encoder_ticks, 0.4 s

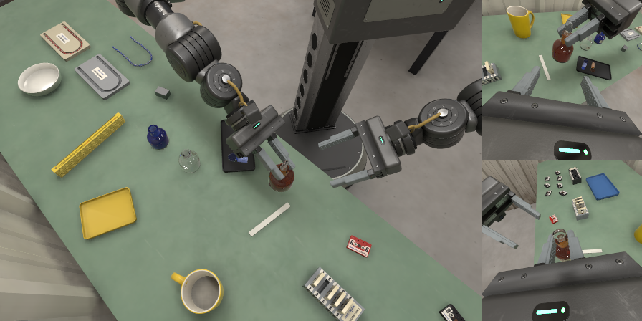R joints 75 93 -82 130 -24 -2 -93, 484 -380 175, 71 51 -49, 59 -81 1, 23. L joints 91 -4 -98 85 -22 1 -89, 480 -275 162, 0 -87 -50, -100 0 0, 80. Torso joints 703. Camera 719 -492 707, -45 5 -89, 14 99 -2
2903,3109,1120,3522,1775,2024,988,23,3078,1999,931,3019,1800,2056,1032,80,703

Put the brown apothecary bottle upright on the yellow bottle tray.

2869,3167,1118,3402,1814,2062,981,0,3094,2042,942,3068,1789,2057,1043,80,703
